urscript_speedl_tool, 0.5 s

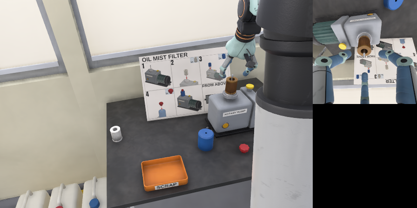R 254 391 754, -3 93 35, -90 -18 40, 75, tips 0 -45 147, 39 23 147, -39 22 146. Base. Camera 1408, -5 57 82, 100 8 0

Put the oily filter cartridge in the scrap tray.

speedl(in_tool([0.003, -0.004, 0.016, 0.00, 0.00, 0.01]), a=5)
rq_move(136)
set_thumb([0.000, 0.010, 0.000])
set_index([-0.008, -0.006, 0.000])
set_middle([0.009, -0.004, 0.000])
set_base([0.000, 0.000, 0.000])
